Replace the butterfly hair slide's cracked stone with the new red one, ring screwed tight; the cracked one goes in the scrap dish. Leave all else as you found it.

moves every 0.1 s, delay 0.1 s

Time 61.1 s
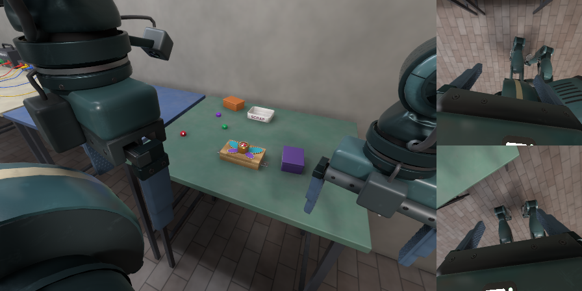C536 R548570293500600499577500436110e604527245 L475547291500600501577501436110e401503299

hold
B502502501
B507506502
B515512504
B523518506
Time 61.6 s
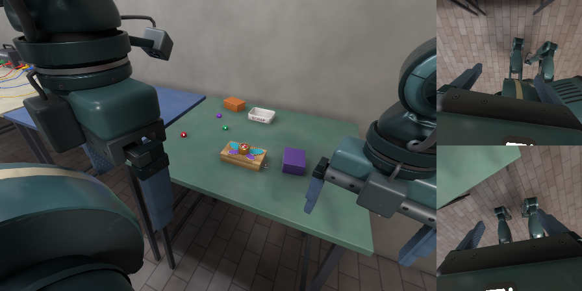C535 R548570293500600500577500436110e604527245 L475547292500600501577501436110e401503298

B530524508
B535529510
B539533511
B543535512
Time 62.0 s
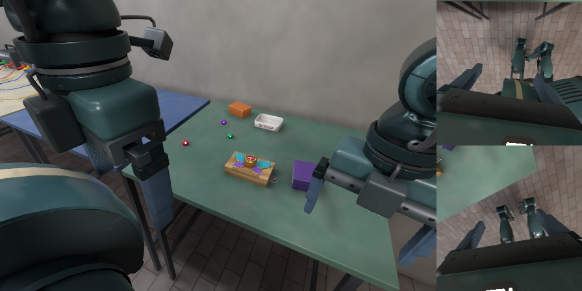C536 R548570293500600500577500436110e604527242 L475547292500600501577501436110e401503296

B545536512
B546537513
B544537512
B541534511
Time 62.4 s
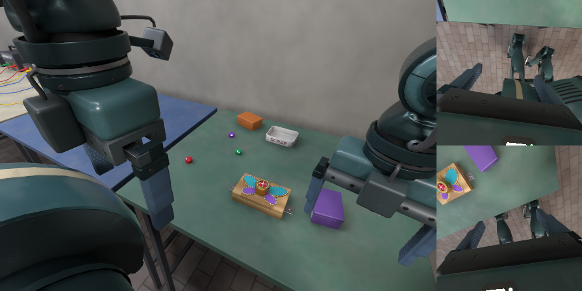C536 R548570293500600499577500436110e604527242 L475547291500600501577501436110e401503296

B538531511
B534527510
B528523508
B522518506
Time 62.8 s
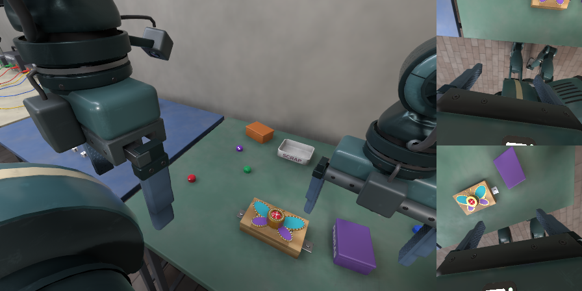C536 R548570293500600499577499436110e604527243 L475547291500600501577501436110e401503297

B514512504
B507506502
hold
hold
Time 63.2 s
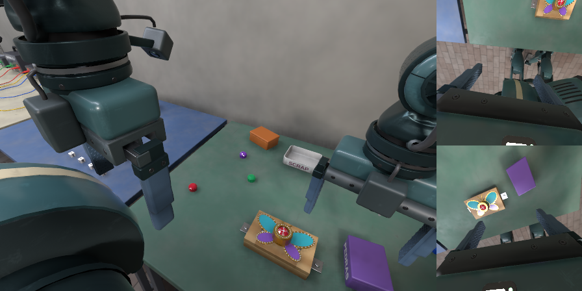C536 R548570293500600499577499436110e604527245 L475547291500600501577501436110e401503298

hold
hold
R498500502500510500460
R497501503500523500460
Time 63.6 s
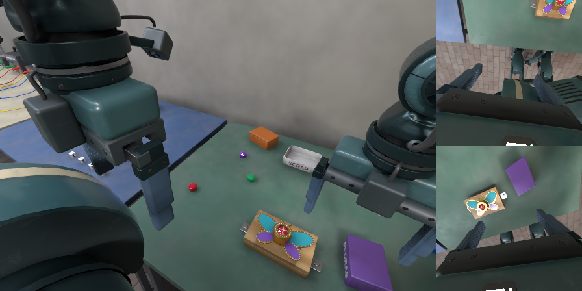C536 R548570293500600499576500435110e604527245 L475547291500600501577501436110e401503299

R495502505500538500460
R494502506500549500465
R493502508500554501500
R492503509500556501500
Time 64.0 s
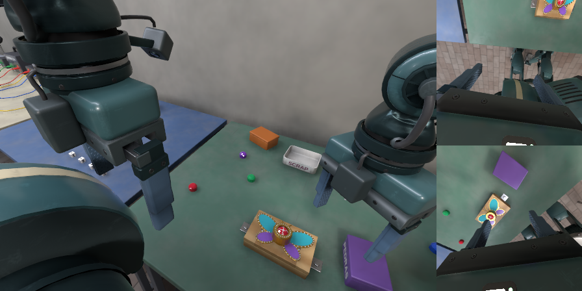C536 R545571295500600499527499404077e602525247 L475547291500600501577501436110e401503299

R490504510500557500500
R489505511500557500500e488488507
R488507512500556500500
R488508513500556500500
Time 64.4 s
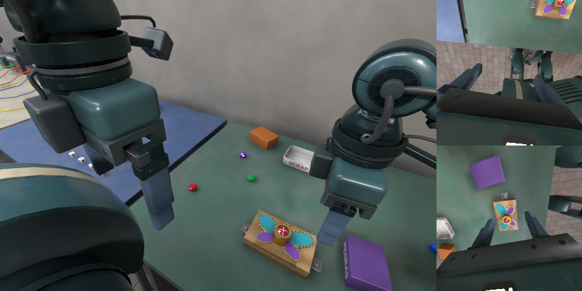C536 R541573299500600500448499415064e598522250 L475547291500600501577501436110e401503299

R487510514500556500500
R488511513501556500500
R489513512501556500500
R491513510500556501500
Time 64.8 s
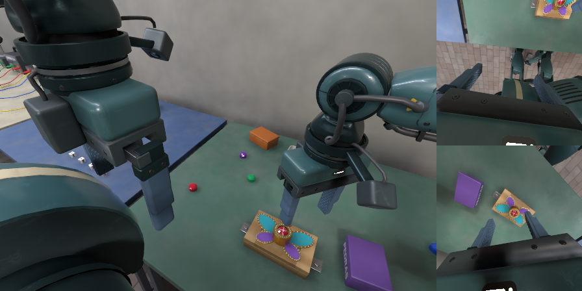C536 R536577305500600500402500479064e592519254 L475547291500600501577501436110e401503299

R492513508500557501500
R494513506500557500500
R496513504500556500500e490492503
R497512503500556500500e491491501
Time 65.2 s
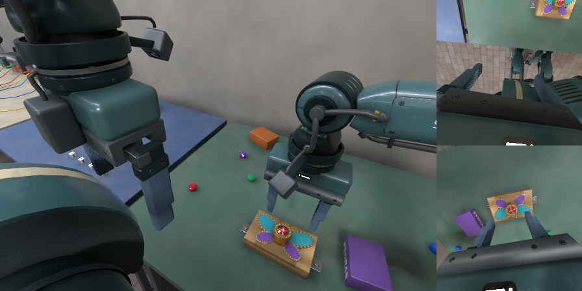C536 R533583308500600500418500558064e587517257 L475547291500600501577501436110e401503299

R498510502500556500500e492492501
R499510502500555500500e492492501
R499508501500547501500
R499507500500537501500
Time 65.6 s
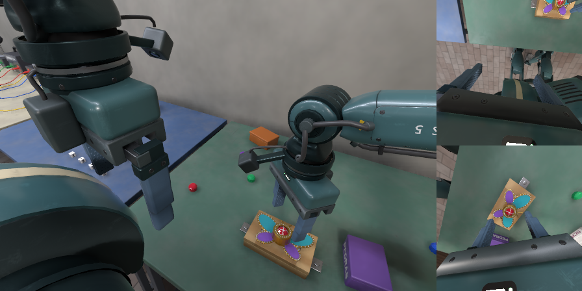C536 R532587309500600500485500599064e583514257 L475547291500600501577501436110e401503299

R500504500500524500500
R500503500500515500500
R500502500500507500500
R500501500500503500500
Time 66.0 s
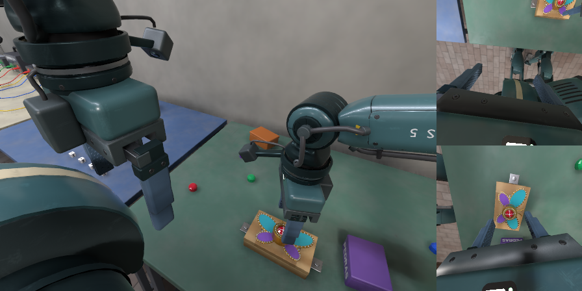C536 R532589309500600500518500598064e582512257 L475547291500600501577501436110e401503299

hold
R500500500
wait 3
R500504500500504500486
R500509500500509500500
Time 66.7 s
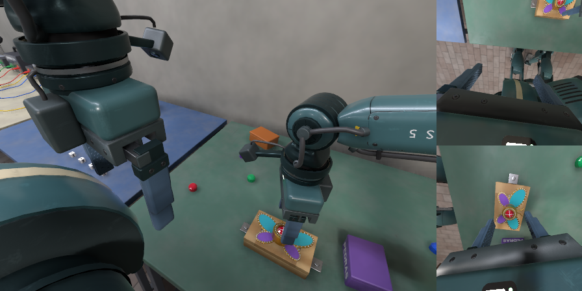C536 R532589309500600500519500598064e582512257 L475547291500600501577501436110e401503299

R500515500500511500500
R500517500500511500500
R500516500500511500500
R500513500500510500500
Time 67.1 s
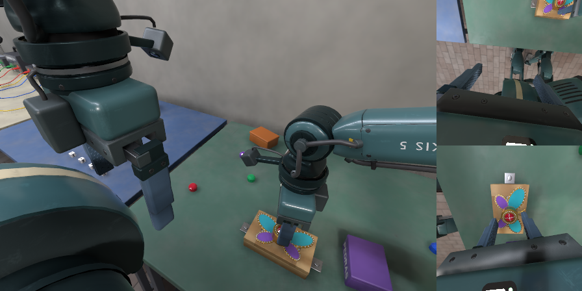C536 R532594309500600500533500594050e581513258 L475547291500600501577501436110e401503299

R500509500500506500500
R500506500
R500503500
hold
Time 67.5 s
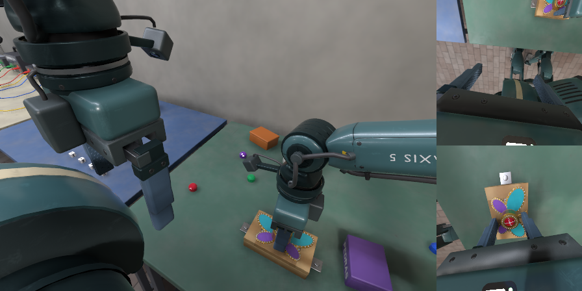C536 R532599309500600500542500591050e580515259 L475547291500600501577501436110e401503299

hold
R500500500500500500460
R500500500500500500460
R500500500500500500460
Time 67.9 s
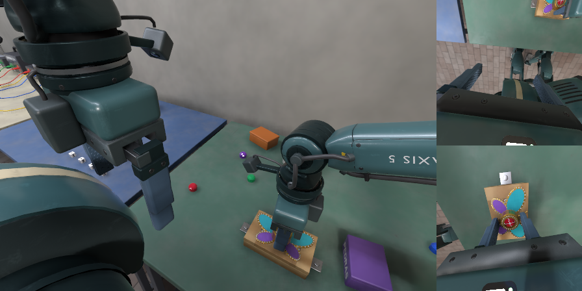C536 R532599309500600500542500591041e580515259 L475547291500600501577501436110e401503299

R500500500500500500463
hold
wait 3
R500500500500489500500
R500500500500476500500
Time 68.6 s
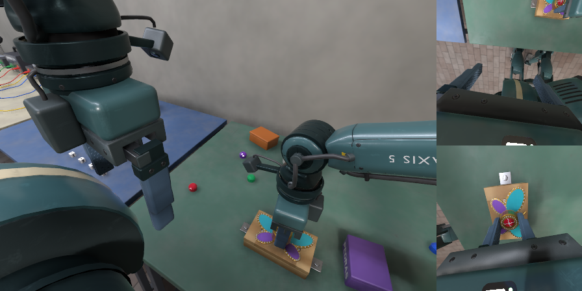C536 R532599309500600500542500591035e580515259 L475547291500600501577501436110e401503299

R500500500500461500500
R500500500500449500500
R500500500500443500500
R500500500500442500500
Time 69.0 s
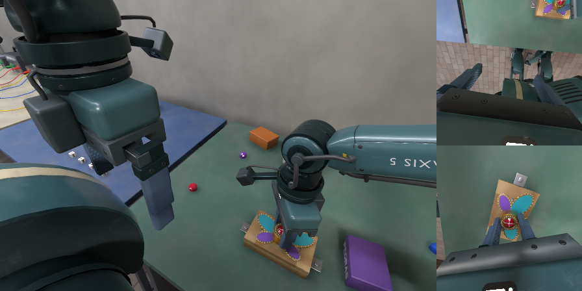C536 R532599309500600500490500600035e582518260 L475547291500600501577501436110e401503299

R499500500500442500500
R499500500500442500500
R500500500500441500500
R500500500500441500500
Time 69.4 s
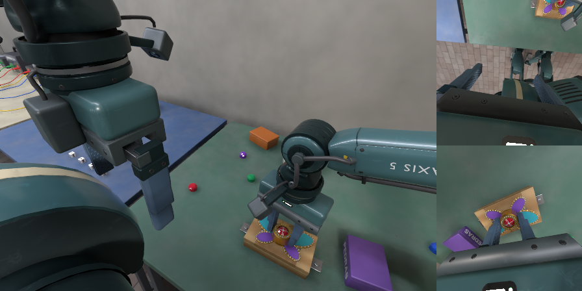C536 R532599309500600500419500559035e585524260 L475547291500600501577501436110e401503299

R500500500501442500500
R499500500501441500500
R499500500500441500500
R499500500500441500500
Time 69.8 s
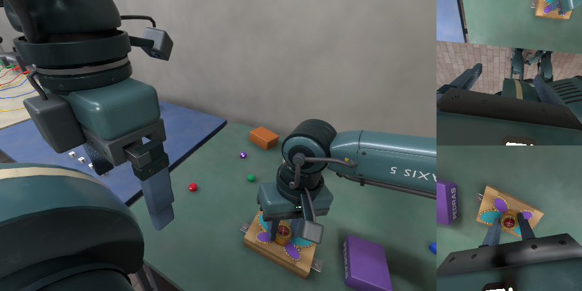C536 R532599309500600500403500478035e586528260 L475547291500600501577501436110e401503299

R499500500500442500500
R500500500500442500500
R500500500500441500500
R500500500500441500500
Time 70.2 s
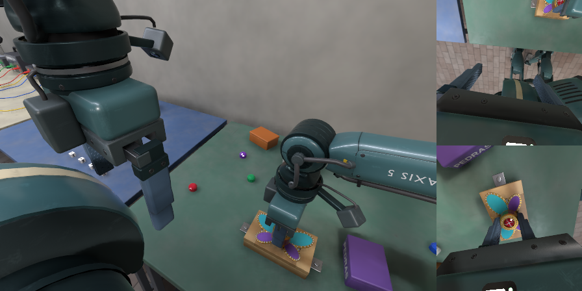C536 R532599309500600500453500412035e587531261 L475547291500600501577501436110e401503299

R499500500500441500500
R499500500500441500500e500501500
R500499500500441500500
R500499500500441500500
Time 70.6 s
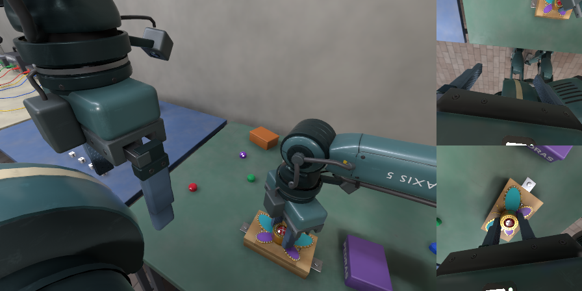C536 R532599309500600500536499407035e588533261 L475547291500600501577501436110e401503299

R500500499500440500500
R500500499500441500500
R500500500500442500500
R500500500500443500500
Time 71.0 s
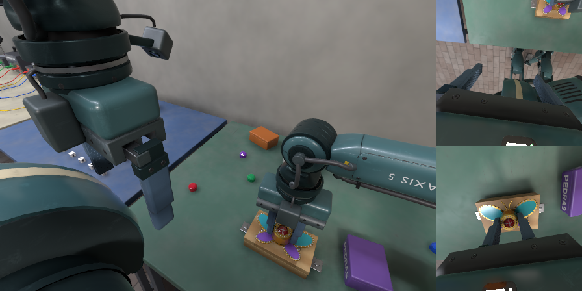C536 R532599309500600500594500466035e588535260 L475547291500600501577501436110e401503298

R500500500500451500500
R500500500500460500500
R500500500500473500500
R500499500500484500510
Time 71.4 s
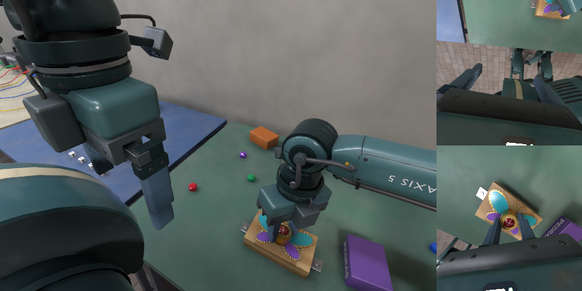C536 R532599309500600500593500536035e589537260 L475547291500600501577501436110e401503298

R500499500500492500509
hold
hold
R500501500500502500500
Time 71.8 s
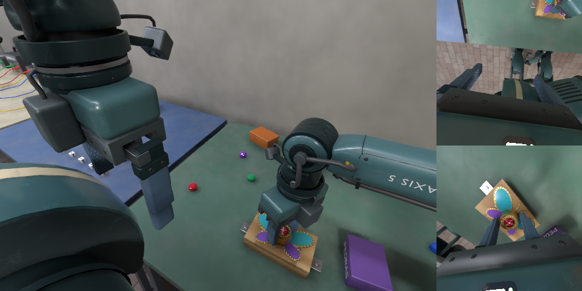C536 R532598309500600500587500550044e589537260 L475547291500600501577501436110e401503298

R500501500500511500500
R500500500500523500500
R500499500500538500500
R500500499500551500500
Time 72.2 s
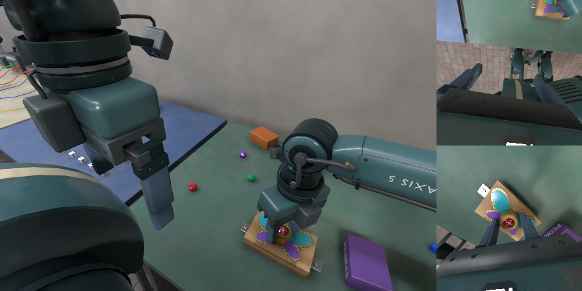C536 R532599309500600500594500535044e589537260 L475547291500600501577501436110e401503298

R500500499500557500500
R500500500500558500500e500493499
R500500500500558501500
R500500501500558501500
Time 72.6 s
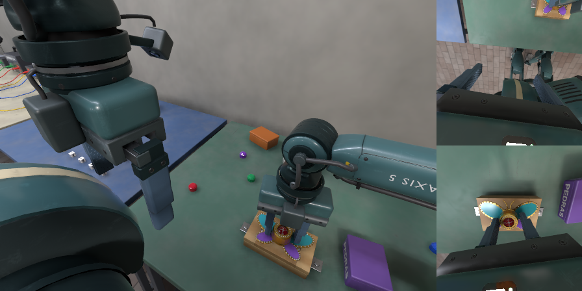C536 R532599309500600500591500459044e588535260 L475547291500600501577501436110e401503299

R500500500500559500500
R500500500500558500500
R500500500500558501500
R500500500500558501500e499492499
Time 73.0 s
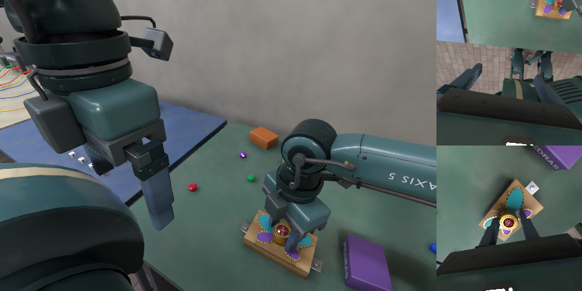C536 R532599309500600500529500404044e588533260 L475547291500600501577501436110e401503299

R500500500500558500500
R500500500500558500500
R500500500500559500500
R500500500500558501500
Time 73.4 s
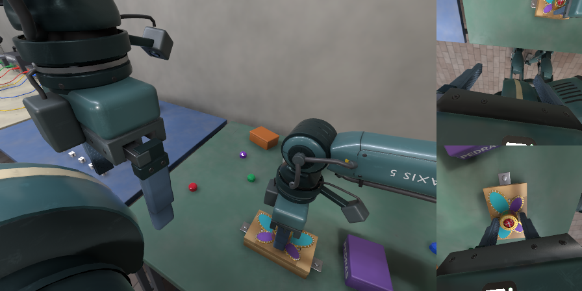C536 R532599309500600500448500415044e587530260 L475547291500600501577501436110e401503298

R500500500500558501500
R500500500500559500500
R500500500500559500500
R500500500500559500500e495488500
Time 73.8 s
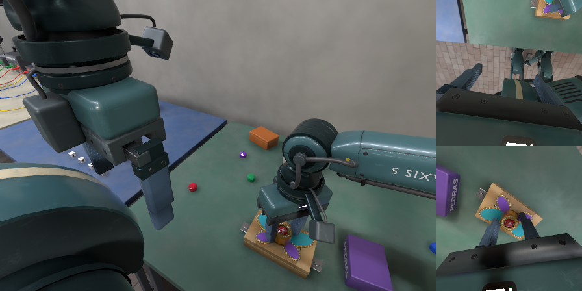C536 R532599309500600500402500483044e587528260 L475547291500600501577501436110e401503298

R500500500500558501500
R500500500500557501500
R500500500500549500500
R500500500500539500500
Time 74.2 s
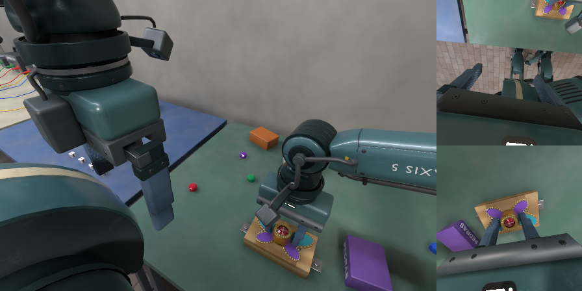C536 R532599309500600500422500562044e585523260 L475547291500600501577501436110e401503299

R500500500500527500500
R500500500499516500460
R500500500500507500460
R500500500500502500460
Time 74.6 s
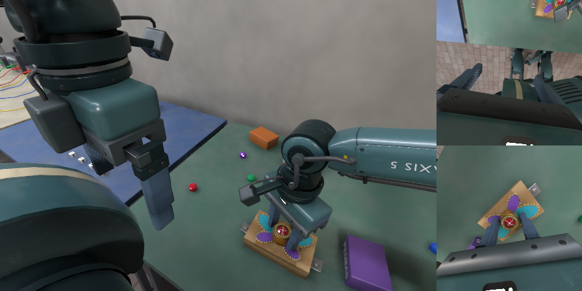C536 R532599309500600500454500589041e584521260 L475547291500600501577501436110e401503299

hold
hold
hold
R500500500500490500500
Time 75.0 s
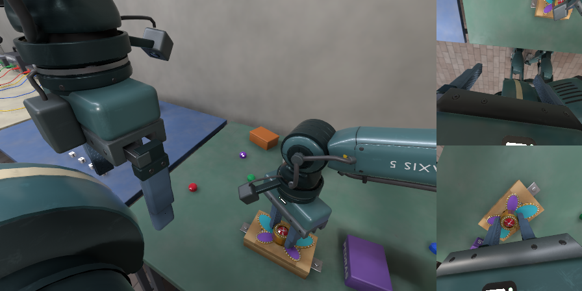C536 R532599309500600500456500590036e584521260 L475547291500600501577501436110e401503299

R500500500500478500500
R500500500500464500500
R500500500500453500500
R500500500500448500500
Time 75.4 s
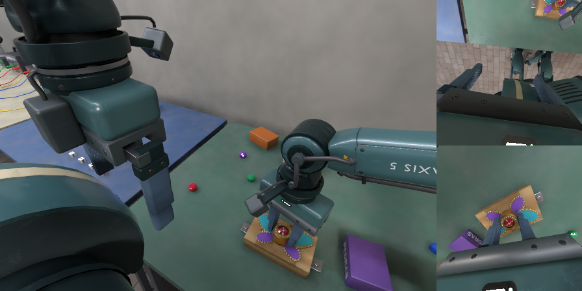C536 R532599309500600500426500567036e585523260 L475547291500600501577501436110e401503299

R500500500500446500500
R500500500500446500500
R500500500500446500500
R500500500500446500500
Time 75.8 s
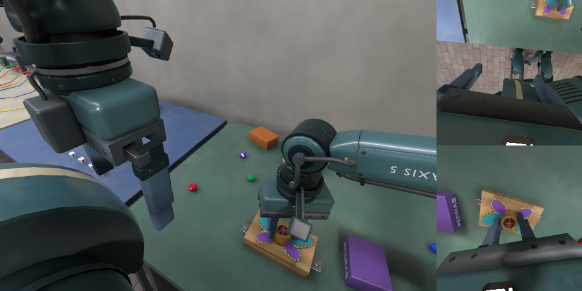C536 R532599309500600500400500495036e586527260 L475547291500600501577501436110e401503299

R500500500500446500500
R500500500500446500500
R500500500500445500500
R500500500500445500500
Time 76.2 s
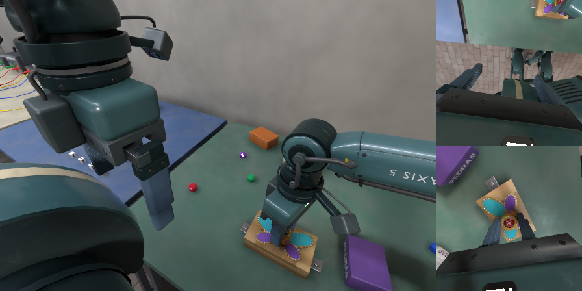C536 R532599309500600500433500426036e587530260 L475547291500600501577501436110e401503299

R500499500500447500500e502502499
R500499500500446500500
R500500500500445500500
R500500500500446500500
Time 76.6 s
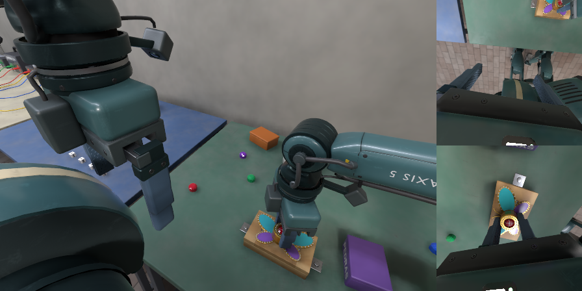C536 R532599309500600500505500400036e588532260 L475547291500600501577501436110e401503299

R500500500500446500500
R500500500500446500500
R500500500500445500500
R500499500500446500500
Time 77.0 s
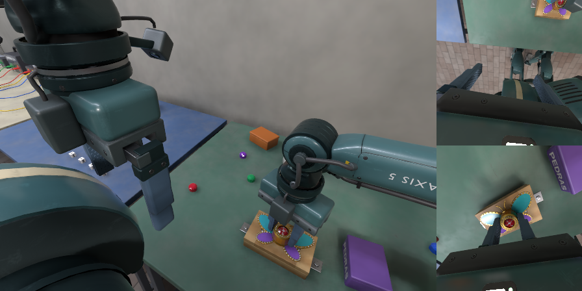C536 R532599309500600500575500434036e588535260 L475547291500600501577501436110e401503299

R500499500501446500500
R500500500501446500500
R500500499500447499500
R500500499500454499500
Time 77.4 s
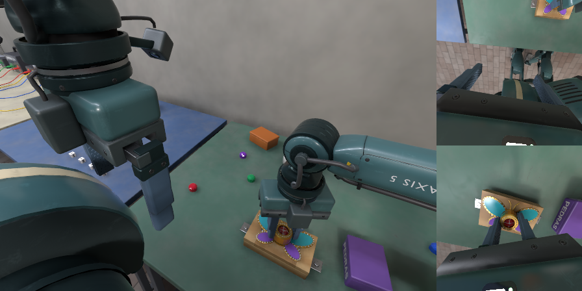C536 R532599309500600500600500506036e589537260 L475547291500600501577501436110e401503299

R500500499500464500500
R500500499500476500500
R500500500499486499510
R500500500499493499509
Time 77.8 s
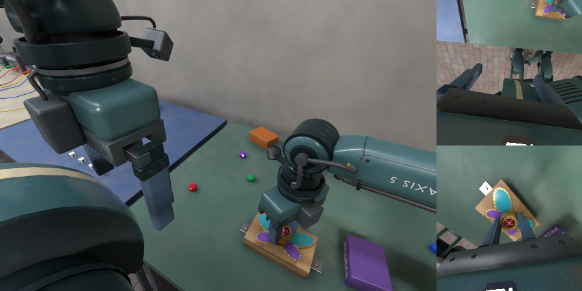C536 R532599309500600500587500550036e589538260 L475547291500600501577501436110e401503299

hold
hold
R500500500500502500500
R500500500500511500500
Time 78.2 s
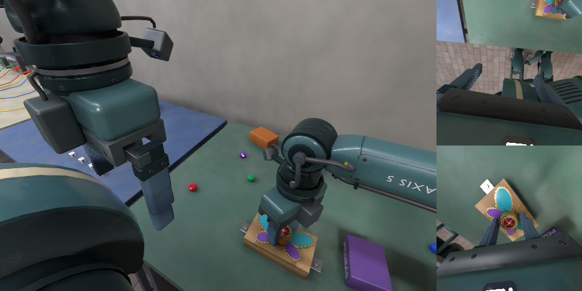C536 R532599309500600500585500553045e589538261 L475547291500600501577501436110e401503299

R500500500500522500500
R500500500500538501500
R500500500500551501500e499494500
R500500500500557500500
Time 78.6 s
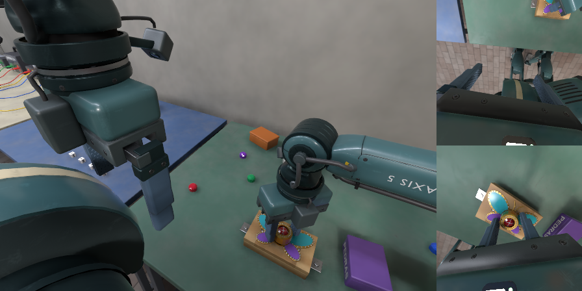C536 R532599309500600500599500514045e589537261 L475547291500600501577501436110e401503299

R499500499500557500500
R500500499500557500500
R501500500500558500500
R500500500500558500500
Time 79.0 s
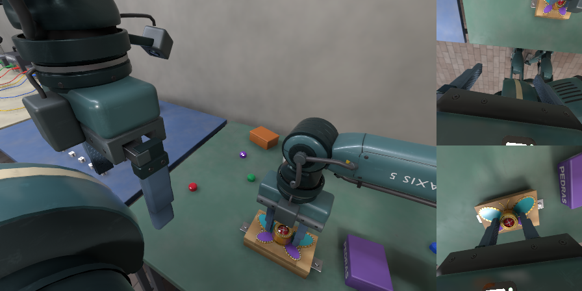C536 R532598309500600500577500436045e588534260 L475547291500600501577501436110e401503298

R499500500500558501500
R500500500500559501500
R501500500500559500500
R500500500500558500500
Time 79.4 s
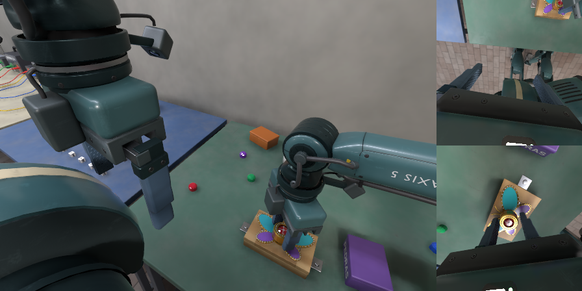C536 R532598309500600500503500400045e588533260 L475547291500600501577501436110e401503298

R499500500500558500500e497490500
R500500500500558500500
R500499500500558500500
R500500500500558501500
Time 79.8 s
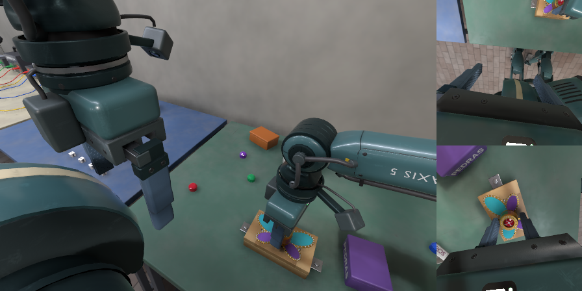C536 R532598309500600500427500431045e587529260 L475547291500600501577501436110e401503298

R500500500500559501500
R500500499500558500500
R500500499500557500500
R500500500500558500500
